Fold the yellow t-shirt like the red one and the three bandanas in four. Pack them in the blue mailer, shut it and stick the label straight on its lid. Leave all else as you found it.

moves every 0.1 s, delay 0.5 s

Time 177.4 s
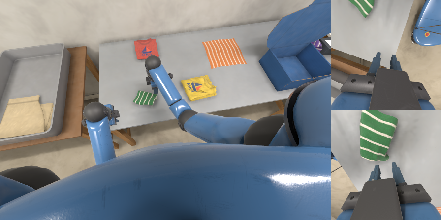C566 R486684365500600500480500598035e528638298 L435670313495596526520527406031e448650228

R499510500
R500505500
R500502500
hold
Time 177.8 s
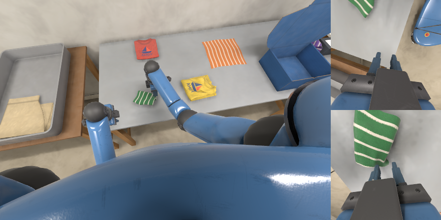C566 R484692365500600500480500598035e527638298 L434670313495596526520527406031e448650228

hold
hold
R501500500500501500496
hold
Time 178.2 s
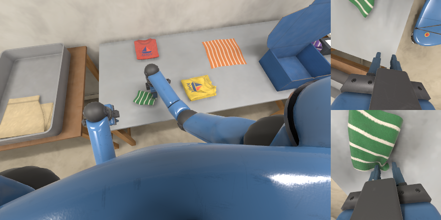C566 R484697365500600500480500598035e527638298 L435670313495596526520527406031e448650228

R500500500500500500500
R500499500500500500496
hold
R500500500500500500496
hold
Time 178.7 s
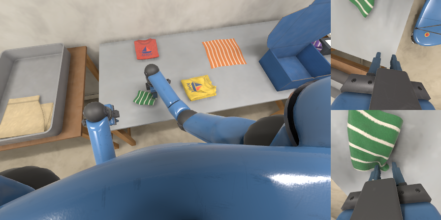C566 R484697365500600500480500598035e527638298 L435670313495596526520527406031e448650228

R500500499500500500496
hold
R500500500500500500496
hold
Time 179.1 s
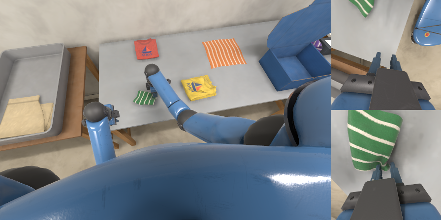C566 R484697365500600500481500598027e527638298 L435670313495596526520527406031e448650228

R500499500500500500496
hold
R500500500500500500497
hold
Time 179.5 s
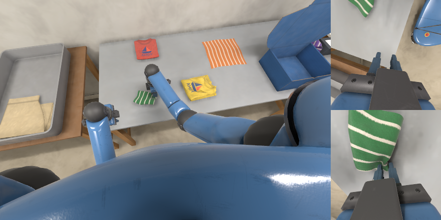C566 R484697365500600500481500598019e527638298 L435670313495596526520527406031e448650228

R500500500500500500497
hold
R500500500500500500497
hold
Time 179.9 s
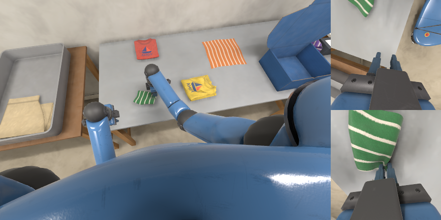C566 R484697365500600500481500598012e527638298 L435670313495596526520527406031e448650228

hold
R500500499500500500506
hold
R500500500
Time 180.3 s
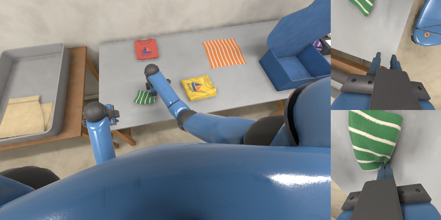C566 R484697365500600500481500598003e527638298 L435670313495596526520527406031e448651228

hold
hold
hold
hold
hold
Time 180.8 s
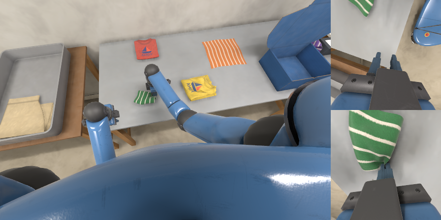C566 R484697365500600500481500598003e527638298 L435670313495596526520527406031e448650228

R500497500501500500500
R500493500
R500486500502500500500
R499480501504500501500
R499475501505499501500
R499472501505499501500
R499471501504500501500
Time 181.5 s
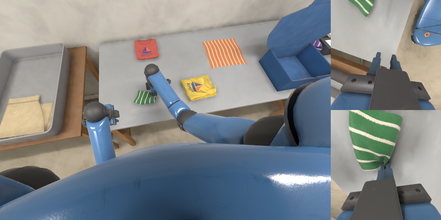C566 R484696365500600500481499598003e527638297 L435670313495596526520527406031e448650228

R499471501504500501500
R498471502505500501500
R497472502505500501500
R497471503506500501500
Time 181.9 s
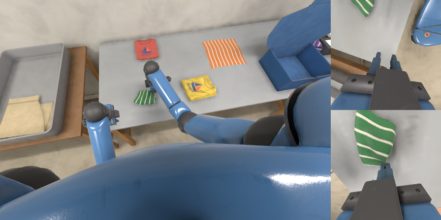C566 R484687365499600507480493598003e528639296 L435670313495596526520527406031e448650228

R497471504507500501500
R495471505508500501500
R493472507508500502500
R492473509508500502500
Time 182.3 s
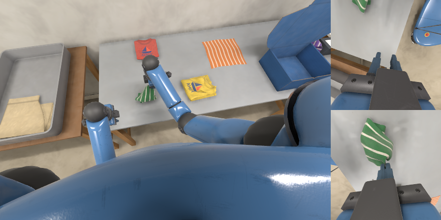C566 R483676366497599513480487597003e528640295 L435670313495596526520527406031e448650228

R492473511508500501500
R491473512509500501500
R490474512509500502500
R490474512509500502500
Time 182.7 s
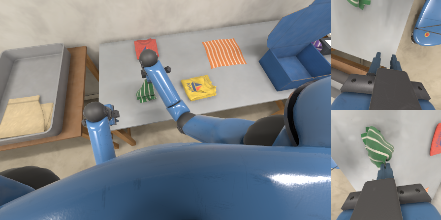C566 R481661368495597525480475595003e526639295 L434670313495596526520527406031e447650228

R491474513509500502500
R492473513509500502500
R492472513509500502500
R492473512509500502500
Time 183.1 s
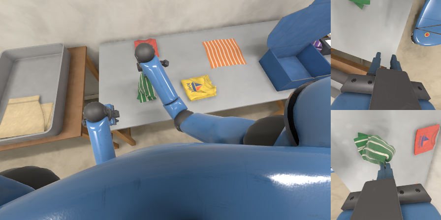C566 R477650373493593537481463591003e523637297 L435670313495596526520527406031e448650228

R492474512509500502500
R493476512508500502500
R494479511507500501500
R496486508506500501500
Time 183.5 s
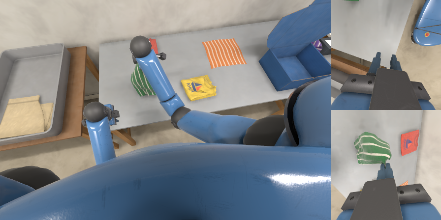C566 R473638379490587549483450585003e520635299 L435670313495596526520527406031e448650228

R498492505504500501500
R499496502
hold
hold
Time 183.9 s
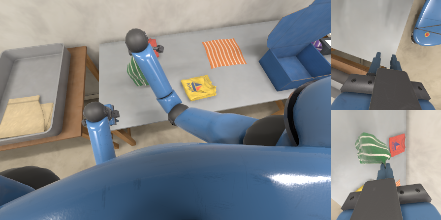C566 R470627384488580559484440578003e516632302 L435670313495596526520527406031e448650228

hold
hold
hold
hold
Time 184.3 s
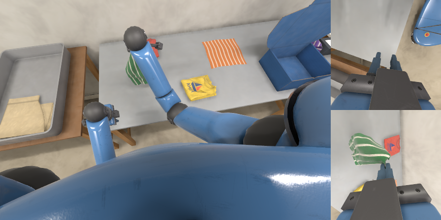C566 R469624386487577563485436575003e515631302 L435670313495596526520527406031e448650228

hold
hold
hold
hold
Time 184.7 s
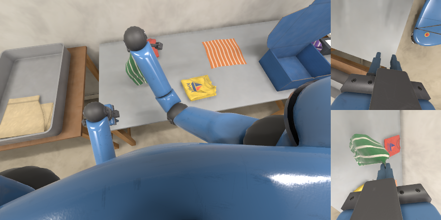C566 R469624386487577563485436575003e515631302 L435670313495596526520527406031e448650228

hold
R500499500
hold
hold
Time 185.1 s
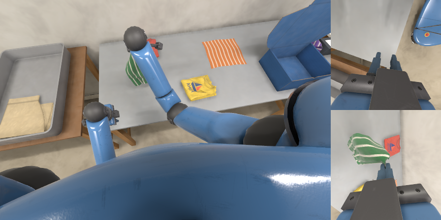C566 R469624386487577563485436575003e515631302 L435670313495596526520527406031e448650228

hold
hold
hold
hold
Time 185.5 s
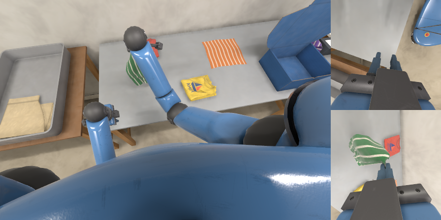C566 R469624386487577563485436575003e515631302 L435670313495596526520527406031e448650228

hold
hold
hold
hold
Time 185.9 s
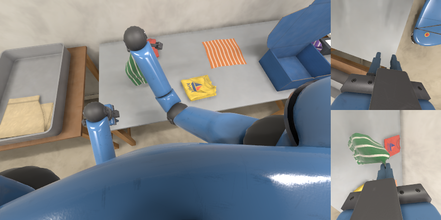C566 R469624386487577563485436575003e515631302 L435670313495596526520527406031e448650228

hold
hold
hold
hold
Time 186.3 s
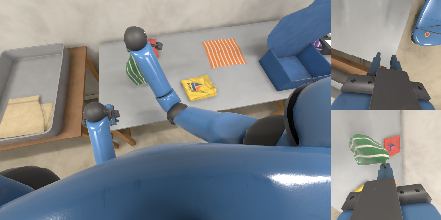C566 R469624386487577563485436575003e515631302 L435670313495596526520527406031e448650228

hold
hold
hold
R500500500
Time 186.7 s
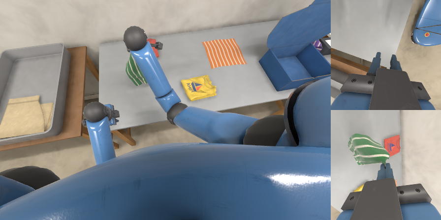C566 R469624386487577563485436575003e515631302 L435670313495596526520527406031e448650228

R500502499
R501506498
R501511496499500500500
R502515494498500500500
R503517490498500499500
R504518486498500499500
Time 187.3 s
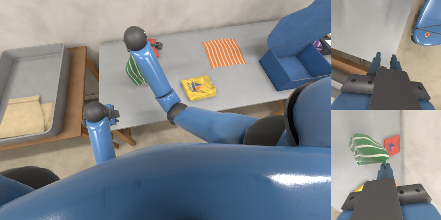C566 R469624386487577563485436575003e515631302 L435670313495596526520527406031e448650228

R505518484498500499500
R505518484498500500500
R505517484498500500500
R505517484498500500500
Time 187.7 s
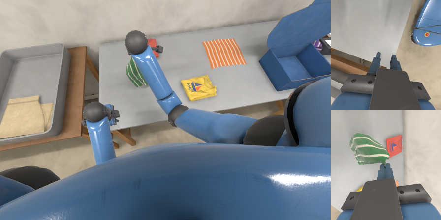C566 R470628384487578561485437576003e517633300 L435670313495596526520527406031e448650228

R505517484498500499500
R505517484498500499500
R504517483
R504517483499500500500
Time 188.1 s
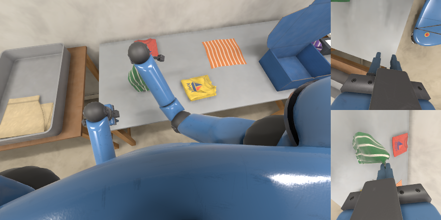C566 R471636378488580559484440578003e521637295 L435670313495596526520527406031e448650228

R505517483498500500500
R505517484
R505518484498500500500
R505518484
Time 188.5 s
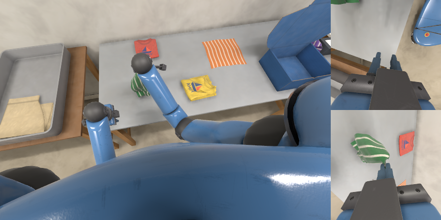C566 R473643372489581557484442580003e525641289 L434670313495596526520527406031e448650228

R505517484499500499500
R505518484498500499500
R504518484
R504518484498500500500
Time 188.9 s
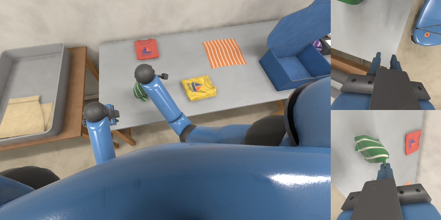C566 R476652363489583555484444581003e529645282 L435670313495596526520527406031e448651228

R504518485498500500500
R504519485498500500500
R504519485498500500500
R504519485498500499500
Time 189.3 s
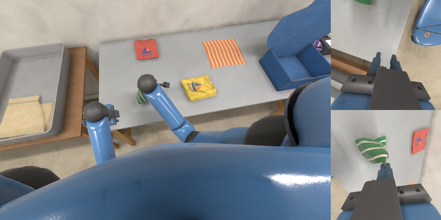C566 R478660356489584553483446582003e534648276 L435670313495596526520527406031e448650228

R503518485498500499500
R503518485498500500500
R504519484498500500500
R503518484497500499500
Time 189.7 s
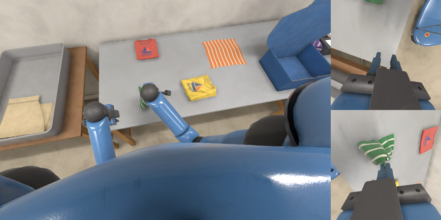C566 R480668350489585551483448584003e540649270 L435670313495596526520527406031e448650228

R503518484497500499500
R504518483497500500500
R504517483
R503516483498500500500
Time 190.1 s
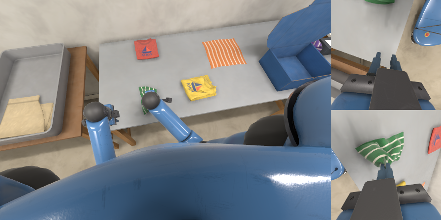C566 R481675344490587549483450585003e544650265 L435670313495596526520527406031e448650228

R504516482498500499500
R504516482498500499500
R503514484498500500500
R502511486498500500500
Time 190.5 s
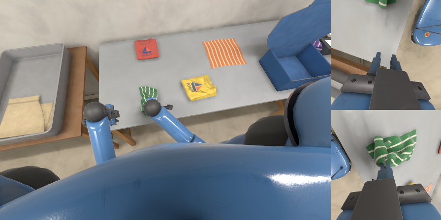C566 R483685336491589545482454587003e549651261 L435670313495596526520527406031e448650228

R502507489498500500500
R501504493
hold
hold
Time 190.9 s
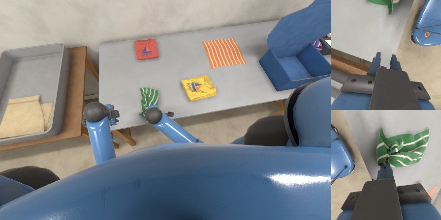C566 R484692328492590542482457588003e553651257 L434670313495596526520527406031e448650228

hold
hold
R500499499500500499527
R500498499
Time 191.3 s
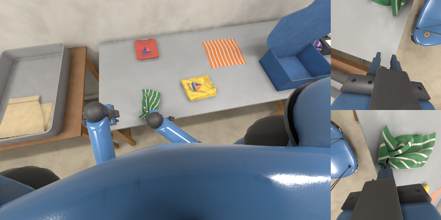C566 R485695323492591540482459589003e556651256 L434670313495596526520527406031e448651228

hold
R500498500
hold
R501497500499500500500
R502490495497500500500
R503482491496500500500
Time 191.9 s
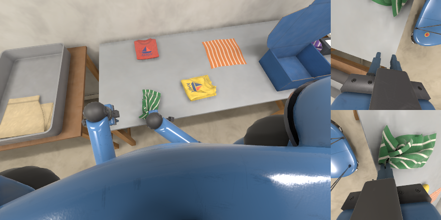C566 R485695323492591540482459589003e556651256 L434670313495596526520527406031e448650228

R502479491495500500500
R502479495494502500500
R506481500492505502500
R511485505491508503500
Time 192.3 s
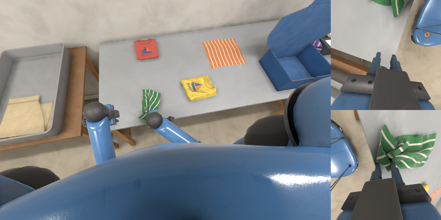C566 R485695323492591540482459589030e556651256 L435670313495596526520527406031e448650228

R515488508491509504500
R518488510492508504500
R519489511493507503500
R519491511494506503500
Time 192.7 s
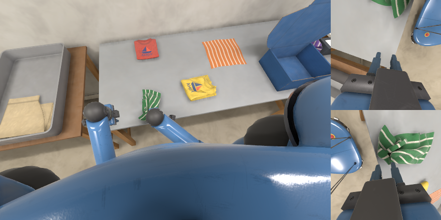C566 R486686320493594533483466593030e554651257 L434670313495596526520527406031e447651228

R517492510494505502500
R515493508495505502500
R510495506497503501500
R506497504499502500500
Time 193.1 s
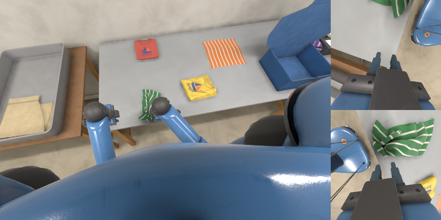C566 R491681322491597522495477597030e552651258 L435670313495596526520527406031e448650228

R503499502499501500500
hold
hold
L501501501500498500497
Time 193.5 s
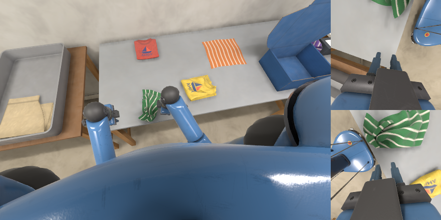C566 R500676327488598513505487599030e551651260 L435670313495596526520527406031e448650228

L503502501499496499500
L506503503499492498500
L508505504498488497500
L511507505497485497500
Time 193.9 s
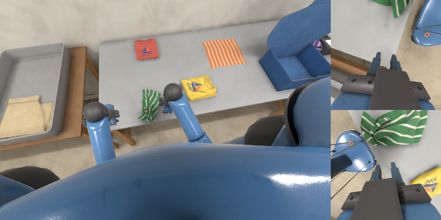C566 R502675328487598512507489599030e550651261 L434670313495596526520527406031e448650228

L512507506497483496500
L512507506498483496500
L512507505497483496500
L512507505497483496500
